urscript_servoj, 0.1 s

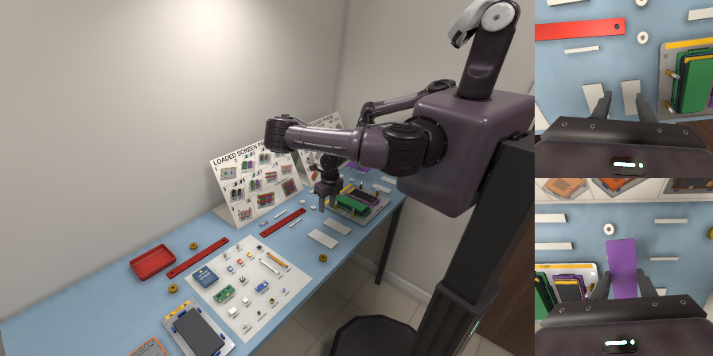R joints 89 40 -112 73 -67 5 -72, 555 -287 87, 0 0 -100, 28 -96 1, 45. L joints 88 31 -111 110 -69 -9 -13, 390 99 90, -1 0 -100, 0 -100 0, 44. Torso joints 845. Base. Camera -250 796 774, 72 -47 -51, -55 -83 -1
servoj([1.5459, 0.7000, -1.9625, 1.2820, -1.1697, 0.0859, -1.2518]) # right
rq_move(150) # right
servoj([1.5274, 0.5405, -1.9405, 1.9152, -1.2068, -0.1625, -0.2185]) # left
rq_move(154) # left
set_torso([0.845])
set_base([0.000, 0.000, 0.0000])

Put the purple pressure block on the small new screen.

servoj([1.5536, 0.7476, -1.9489, 1.4835, -1.1820, 0.0210, -1.0973]) # right
rq_move(164) # right
servoj([1.5266, 0.5402, -1.9411, 1.9139, -1.2060, -0.1631, -0.2194]) # left
